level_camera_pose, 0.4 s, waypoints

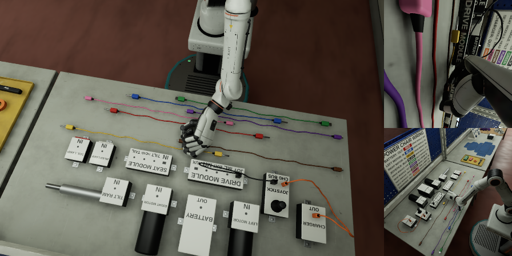R -34 930 313, -83 55 -11, 14 0 -99, 13, tips 25 42 154, 24 91 157, 9 62 105, -14 57 94, -30 55 85. Base. Camera 1790, 1 93 37, 100 -1 0
R492733328417555489514500401013t500500500i500500500m500500500r500500500l500500500 B500500500

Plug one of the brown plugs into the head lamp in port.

R492733328417555489514500401005t500505500i501493500
